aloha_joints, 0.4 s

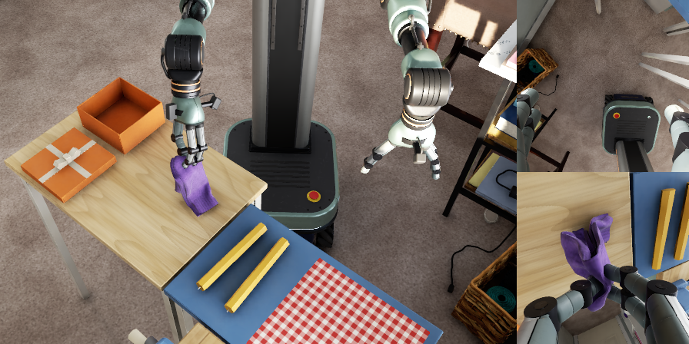R joints 2 -3 95 -4 -71 -42, 530 -220 135, 43 -1 -90, 68 66 32, 0, tips 0 -8 145, 12 7 147, -12 8 146. L joints 23 0 72 0 -96 90, 544 238 142, 0 0 -100, 0 -100 0, 126, tips 0 75 145, 12 -74 147, -12 -74 147. Torso joints 860. Base. Camera 1325 -50 1078, -63 -1 -78, -3 100 1
[0.409, 0.000, 1.259, -0.001, -1.668, 1.571, 1.00, 0.000, 0.075, 0.145, 0.012, -0.074, 0.147, -0.012, -0.074, 0.147, 0.029, -0.057, 1.660, -0.061, -1.239, -0.728, 0.00, 0.000, -0.008, 0.145, 0.012, 0.007, 0.147, -0.012, 0.008, 0.146, 0.860, 0.000, 0.000, 0.000]

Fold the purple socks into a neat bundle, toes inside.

[0.408, 0.000, 1.259, -0.001, -1.667, 1.571, 1.00, 0.000, 0.075, 0.145, 0.012, -0.074, 0.147, -0.012, -0.074, 0.147, 0.012, -0.082, 1.699, -0.063, -1.180, -0.816, 0.00, 0.000, 0.017, 0.131, 0.012, -0.014, 0.136, -0.012, -0.010, 0.137, 0.860, 0.000, 0.000, 0.000]
